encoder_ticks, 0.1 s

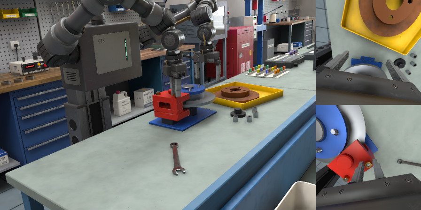R joints 129 -6 -128 101 -42 31 -48, 476 -1 147, 0 0 -100, 91 -42 0, 26. L joints 125 48 -120 129 -74 16 73, 421 323 142, 0 0 -100, 100 -7 0, 110. Torso joints 711. Base. Camera 1210 -950 459, -63 72 -29, 76 64 -7
3510,1979,594,3194,1569,2397,1500,26,3469,2597,683,3511,1211,2228,2878,110,711,0,0,2048

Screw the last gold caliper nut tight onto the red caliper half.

3511,1978,595,3193,1567,2399,1186,26,3470,2596,683,3511,1210,2230,2878,110,710,0,0,2048
